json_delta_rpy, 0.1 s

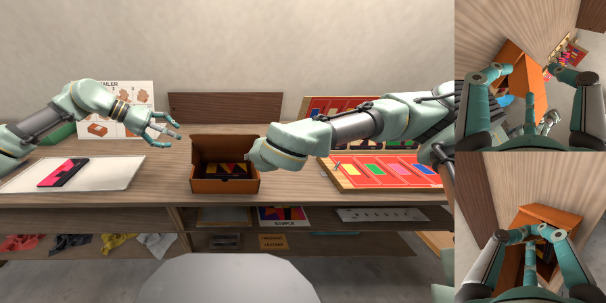R 496 -101 132, 71 0 -71, -62 47 -62, 0, tips 0 -4 146, 5 4 145, -8 6 145. L 569 191 173, 25 -72 -64, 91 -4 41, 67, tips 0 41 146, 36 -21 147, -36 -21 146. Base. Head 0 37. Camera 112 2 452, 79 0 -61, 0 -100 0

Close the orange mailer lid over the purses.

{"right": {"grip": 0.32}, "left": {"position": {"x": 9.6, "y": -18.6, "z": -7.8}, "rotation": {"roll": -2.1, "pitch": -0.1, "yaw": -2.7}}}
